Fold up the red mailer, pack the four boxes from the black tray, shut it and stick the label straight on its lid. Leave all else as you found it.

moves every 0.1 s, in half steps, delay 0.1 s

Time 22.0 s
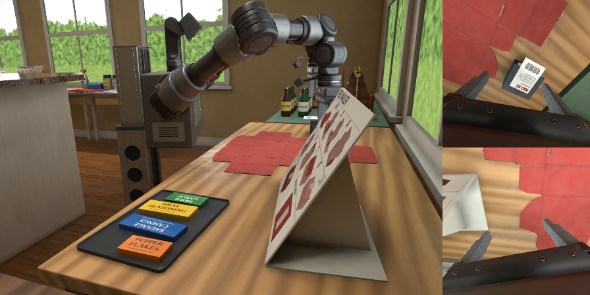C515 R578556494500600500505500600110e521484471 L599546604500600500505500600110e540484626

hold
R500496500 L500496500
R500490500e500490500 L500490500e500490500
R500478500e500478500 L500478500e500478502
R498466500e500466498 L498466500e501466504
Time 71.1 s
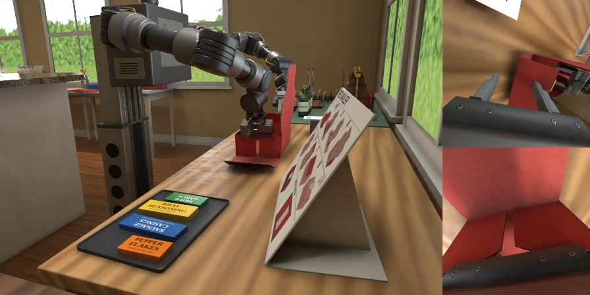C515 R533586539513593533405501532059e496499466 L563571605484578440475438426071e541485691

L481484438489484484500
L481488438491484483500
L481492438493486483500
L481496438497486482500e512508478
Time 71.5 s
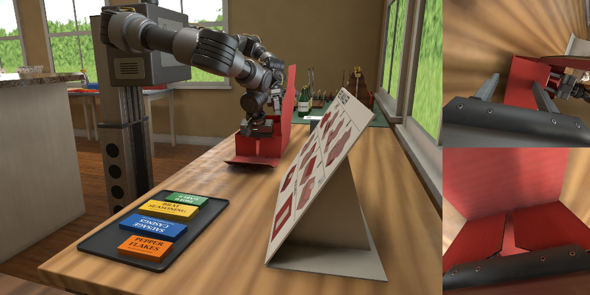C515 R533586539513593533405501532059e496499466 L559568593500575434475436427071e541488692

L484500444507488481500e522500462
L487504449517490481491
L489516461531494480500
L493526473541496481484
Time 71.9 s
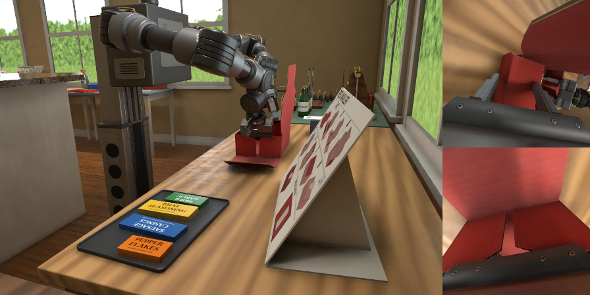C515 R533586539513593533405501532059e496499466 L556569584515580442473447420071e546487681

L497538482548498482500
L500546488548500483475
L503554493550500483500
L504554497550500483466e515490341
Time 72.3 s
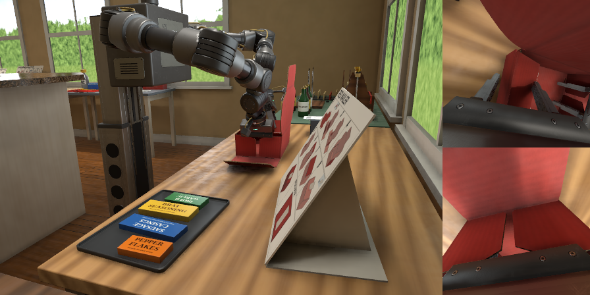C515 R533586539513593533405501532059e497499466 L554576580526591468469477408054e554484655

L507542507542500486500e501490368
L507524505527500491482
L505516507
L505516505504500501490
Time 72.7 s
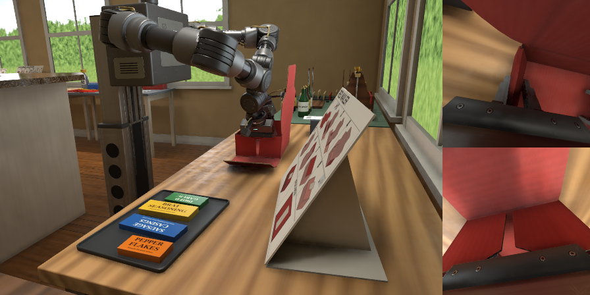C515 R533586539513593534405501532059e497499466 L555580583534593489468500405025e554481637

L506516511500500502490
L506514511
L509514515500500502497
L509516519
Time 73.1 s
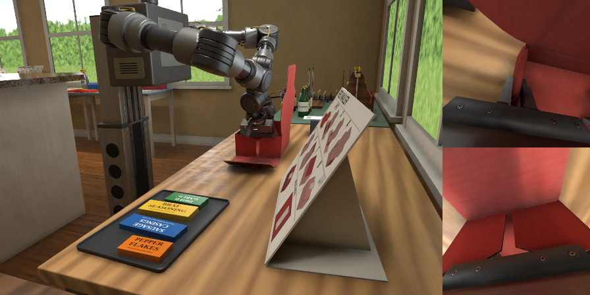C515 R533586539513593534405501532059e497499466 L556581584534593488468500405014e554482639

L509520517
L508524513
L508526509
L508528511
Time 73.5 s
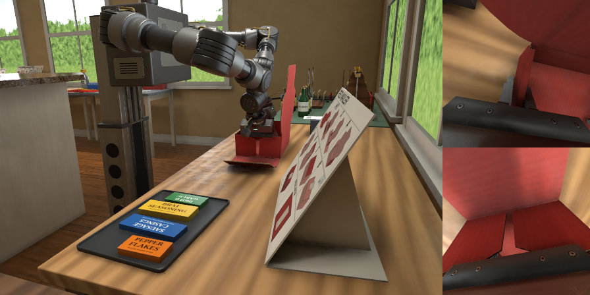C515 R533586539513593534405501532059e497499466 L556583585533594488468499405014e554484640

L508530511
L508530509500500500494
hold
hold
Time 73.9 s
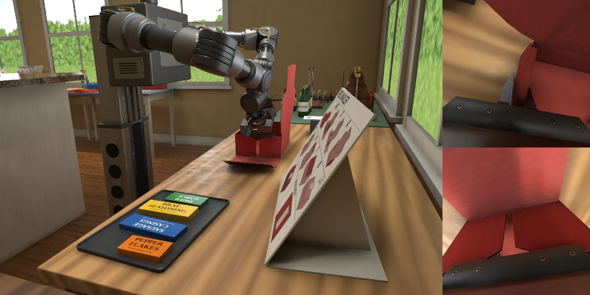C515 R533586539513593534405501532059e497499466 L556584585530595489468499405009e554484640

hold
hold
L512524512499500494497
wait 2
L512526510499500494503
L512530510
L512532508
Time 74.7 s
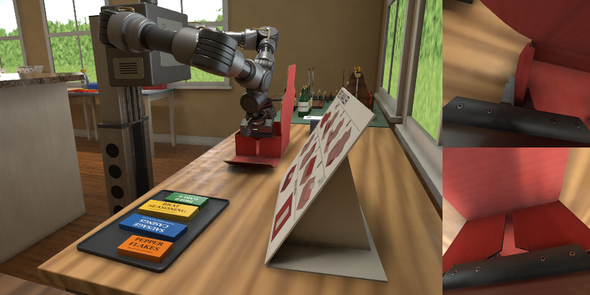C515 R533586539513593534405501532059e497499466 L556584585530595490468500405012e554485640

L511532506
L511532506497500494500
R500516500 L511530504
R500500500 L511524502
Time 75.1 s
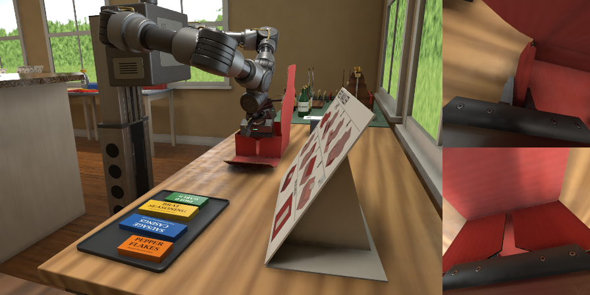C515 R533586539513593534405501532059e497499466 L555585585529595491469500405012e554485639

R502478502 L510520498
R505438503
R504404501
R504388499e501422484 L510520500
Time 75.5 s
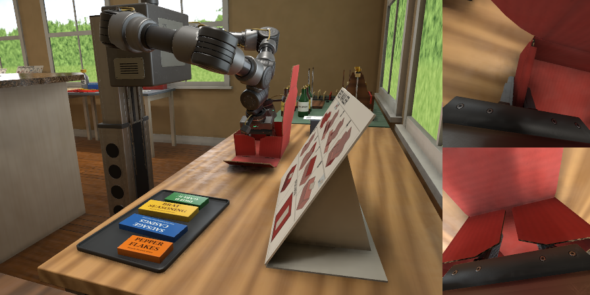C515 R533579539512593535405501532059e496492464 L555585585529595490468500405012e554485639

R501394496502496500500e497420482
R499424470499484496500
R491464439494468491487
R487498415489448484500
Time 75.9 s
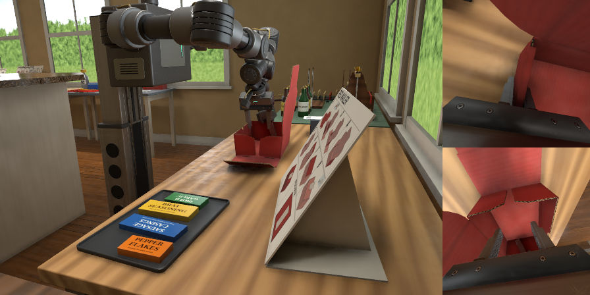C515 R532560535512593535403503526059e493480458 L555585585529595490468500405012e554485639

R483518405488432478470
R485528401488424476500
R485530401485422474478
R485528403485422474500e450492456
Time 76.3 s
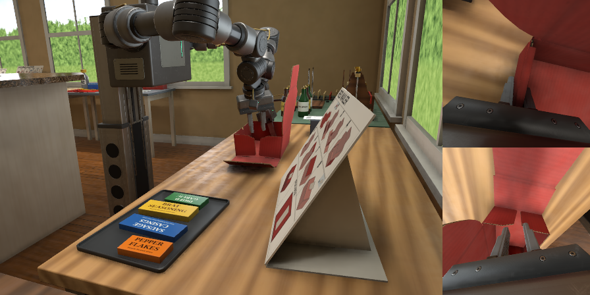C515 R528563517511594533404518480022e483479448 L555585585530595490468500405012e554485640

R483528402486422476485e450488460
R485526403486422476500
R483528402486420476500
R483530405488422478500
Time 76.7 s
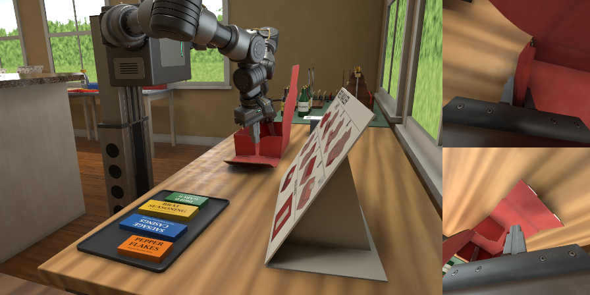C515 R524568498511595530432529432000e473477440 L555585585530595490468500405012e554485639

R487532413489430482500
R491540437492452487500
R496544464495476495500
R501534484
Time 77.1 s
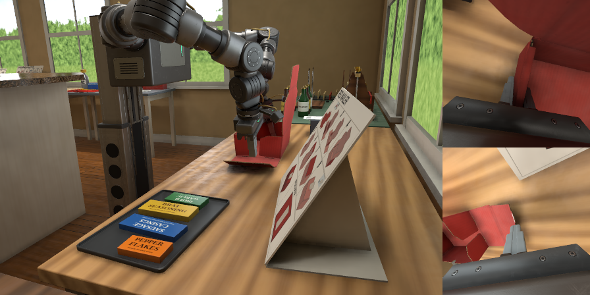C515 R521574483510595528468530410000e467479437 L555585585530595490468500405012e554485640

hold
hold
hold
hold
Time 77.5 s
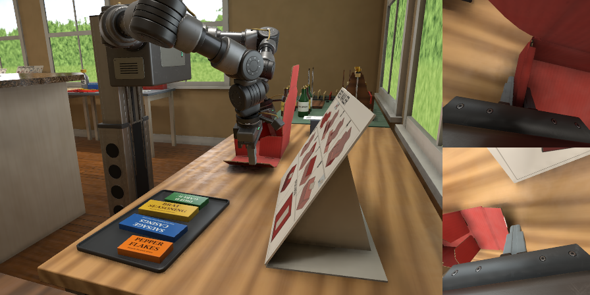C515 R521577481509596528470529409000e468480437 L555585585530595490468500405012e554485639

hold
R506504501
hold
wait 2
R505530503
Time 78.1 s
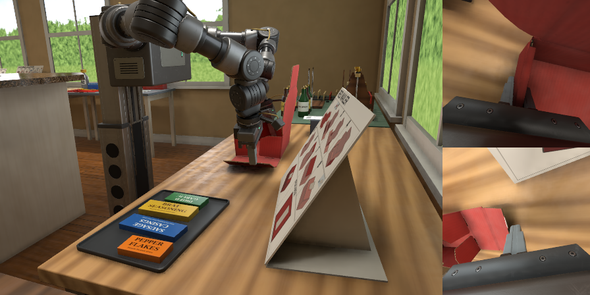C515 R522577481509596528470529409000e468480437 L555585585530595490468500405012e554485639

R508554511502500500515e514530510
R513540528513500496500e507528505
R520500545525500492540
R521470551534500488539
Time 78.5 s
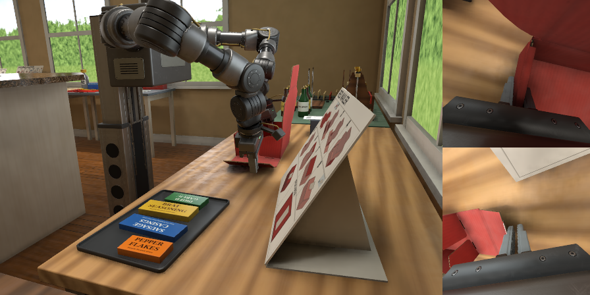C515 R523583486512593535470537412022e468485438 L556585585530595490468500405012e554484640

R523466559540500487540
R522466557534500488528
R524468557525500492520
R523470559515502493500
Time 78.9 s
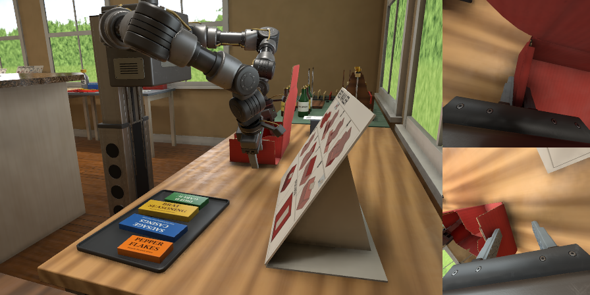C515 R527576497519582554474558422070e464488436 L556585585529595490468500405012e554485640

R524470559509504494500
R524474559506508489500
R525480561503512483500
R523486563500514480500
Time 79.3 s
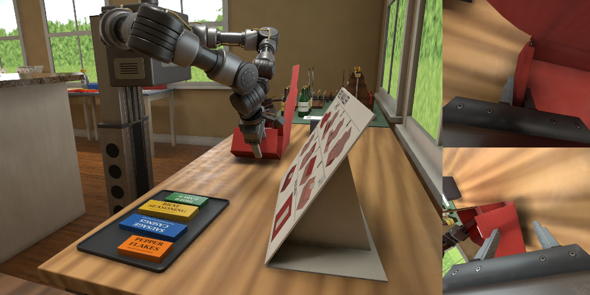C515 R531570508528577557475563427070e465490437 L556585585529595490468500405012e554485640

R523488563497514480500e516514511
R523492561493514483500e527512518
R523494561491514485500e539510526
R522500555484514489500
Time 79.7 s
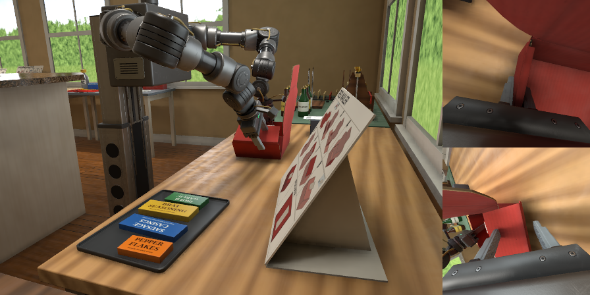C515 R535568521543575550476563427070e470492440 L556585585529595490468500405012e554485640

R519504549475512494491
R515514540464506502500
R513526528455502508487
R509540517449502513500
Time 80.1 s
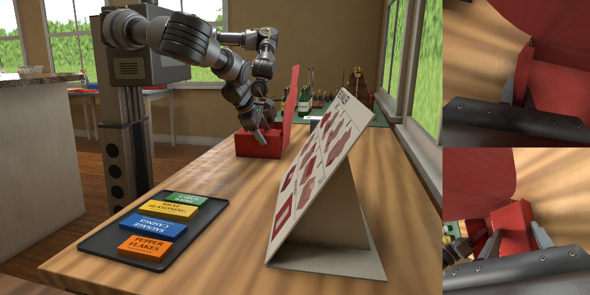C515 R537570529546583531472547416055e486489452 L556585585529595490468500405012e554485640

R508548509450502517491
R507554503451500519500e596474631
R506554501451500519488e585486635
R503540495460500513500
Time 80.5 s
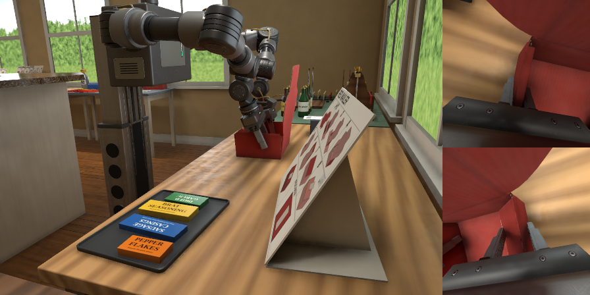C515 R538578530537593501469513406035e505484476 L556585585529595490468500405012e554485640

R502526498473500509490
R501520492487500506490
R500518490499500504490
R498518486502500502490 L510522500
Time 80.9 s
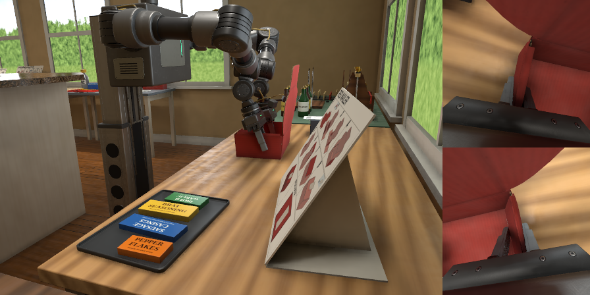C515 R537580529533594489468500405026e509484484 L556585585529595490468500405012e554485640

R497516480500500502490 L511522504
R497512482500500502494 L512522508
R497514480 L514522512
R497518482 L512522510499500492500
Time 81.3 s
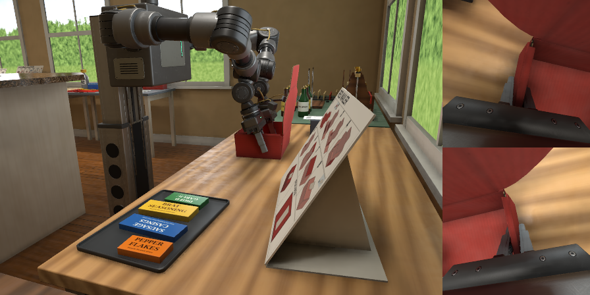C515 R537582527534594490469502405014e508485481 L556585585529595490469500405012e554485640

R497522484
R500526488 L512522508
R500526488
R500528488496502503503
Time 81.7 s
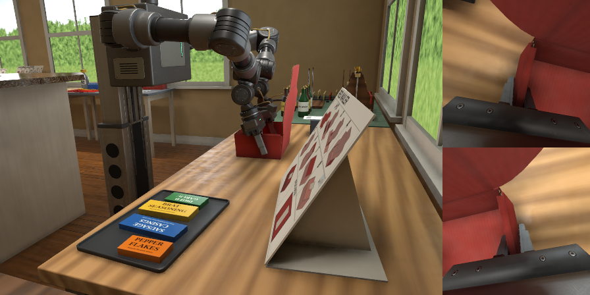C515 R536583526533594490468501405014e507486481 L556585585530595491469500405012e554485639

R502530487496500501494
R502528487498500498500
hold
hold
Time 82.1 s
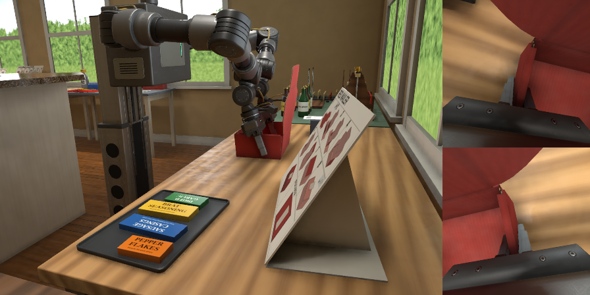C515 R536584527532594490469501405009e507487481 L556585586530595491469500405012e554485639

hold
R501522484497502496497
hold
hold
R503526485497502496503 L511526506
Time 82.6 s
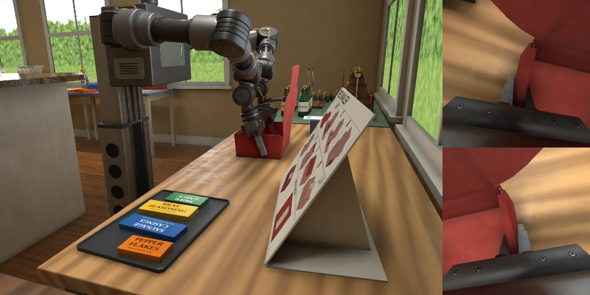C515 R536584527531594490469500405009e508487482 L556585586530595491469500405012e554485639

R503530485 L511530504
R504534487 L511534504
R504534487
L511534504
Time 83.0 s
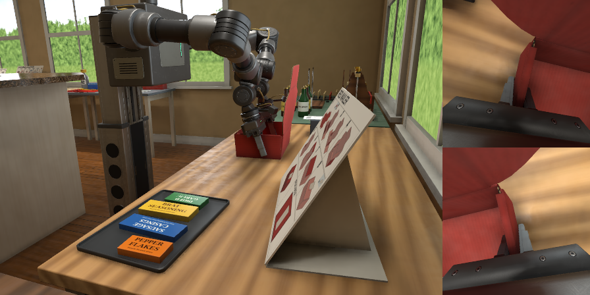C515 R536585527530595490468500405012e508487482 L556585586529595491469500405012e554485640

R506528489 L511530502
R509514492497500492500 L510516500
R509500494497500492518 L510502496496502490518
R510490498 L509492494
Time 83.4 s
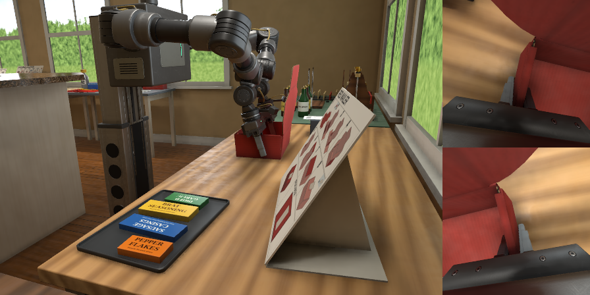C515 R536585527529595490468500405012e508487482 L556585585529595491469501405012e554485640

R510486500 L507488493
R504488501 L501490496
hold
hold
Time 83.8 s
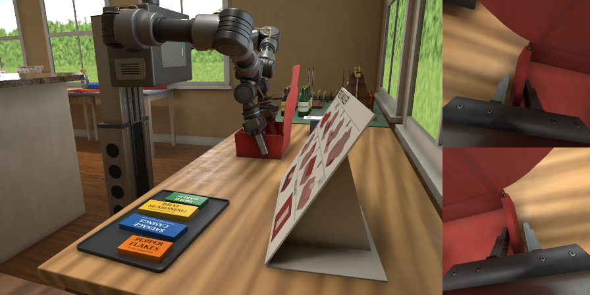C515 R537582527532594489468500405030e508485483 L557582584532594489468500405030e554483639

hold
hold
hold
R500502500
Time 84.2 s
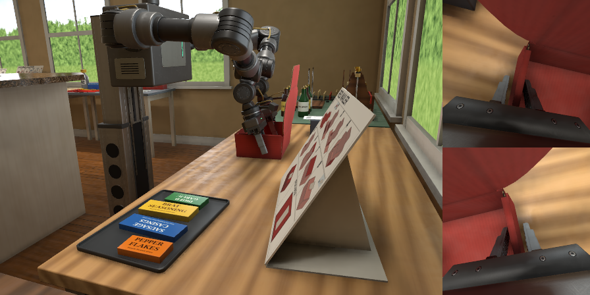C515 R537582527532594489468500405030e508485483 L557583584532594489468500405030e554483639

hold
L500502500
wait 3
R498500500 L498500500
R496500499 L496500501
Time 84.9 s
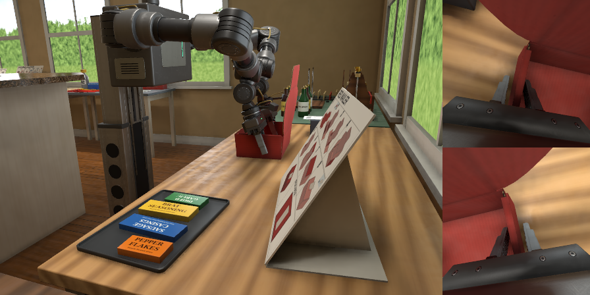C515 R537582527532594489468500405030e508485483 L557583584532594489468500405030e554483639

R496500499 L496500501
hold
hold
R496466501e502468502 L494466503e502468500
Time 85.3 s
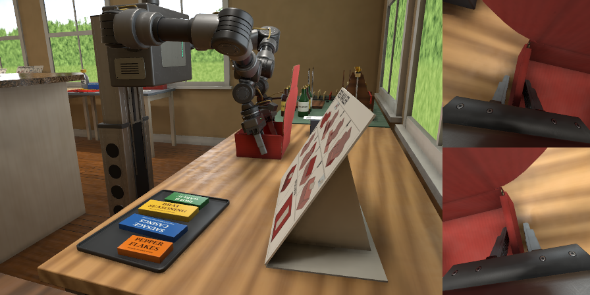C515 R537582527532594489468500405030e508485482 L556583585533594489468500405030e554483639

R490430504e504440499 L490430504e502438498
R483394505e500404502 L485394509e499410504
R472386501e495384505 L479384518e495406517
R450398482e484390491 L471398546e490414538
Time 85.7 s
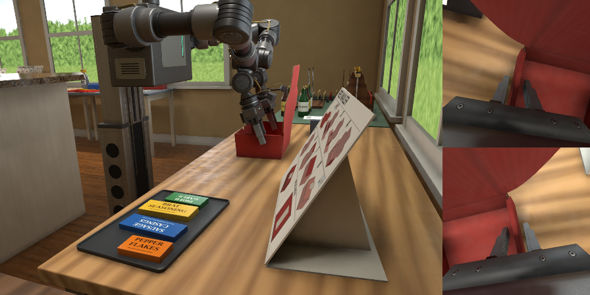C515 R534568527533594489468500405030e508468483 L554568586533594489468500405030e554468641

R429432468e476410480 L466430571e490438557
R426458462e474428480 L467458577e492458560
R439468466e479446485 L473470566
R462484480e488472490 L483484540
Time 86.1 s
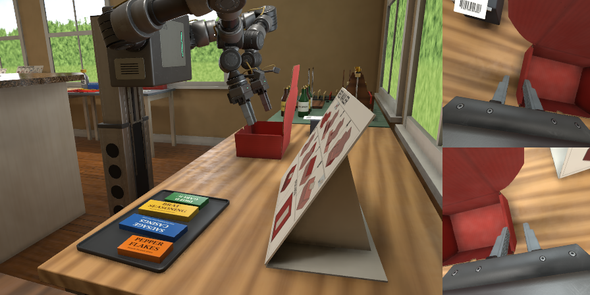C515 R522554521533594489468500405030e503453479 L548554598533594489468500405030e552458652

R484496491
L500500502
R502502498500500500500
hold
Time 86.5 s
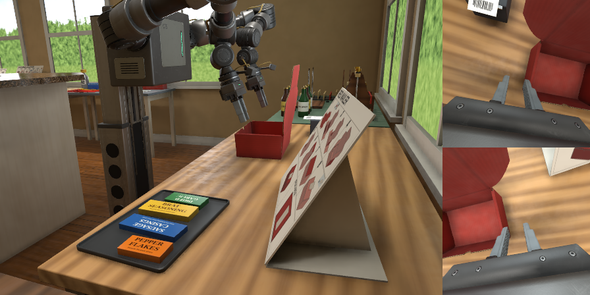C515 R519553519532594489468500405030e503452479 L546553601532594489468500405030e552457653

hold
hold
R500498500
R500490500e500488500 L500490500e500492500
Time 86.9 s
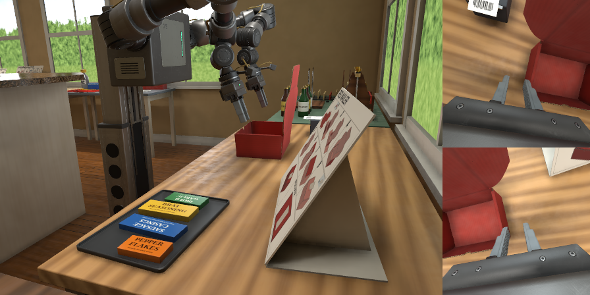C515 R519553520533594489468500405030e503452479 L546553601532594489468500405030e552457653

R500474500e500472500 L500474500e500474500
R498456500e500456500 L500456500e500456502
R498446500e498448500 L498446500e498448500
R500444500e498446498 L498444500e498448502
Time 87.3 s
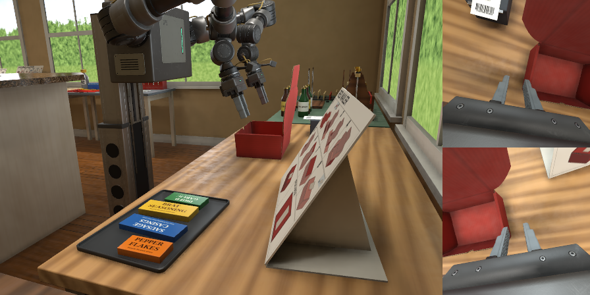C515 R519547520533594489468500405030e502444479 L546547601532594489468500405030e551450653

R500454500e500454500 L500454500e500454500
R500468500e504468501 L502468500e502468500
Le502484498
hold
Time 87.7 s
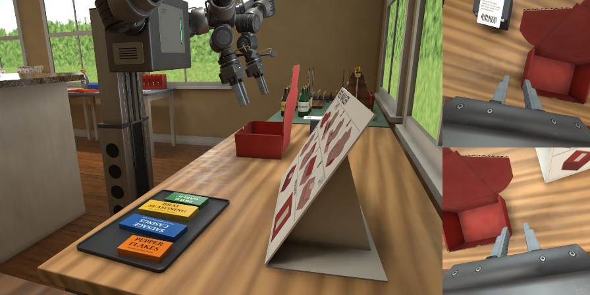C515 R519538520533594489468500405030e503438479 L546538601532594489468500405030e552443653

hold
hold
R500498500
hold
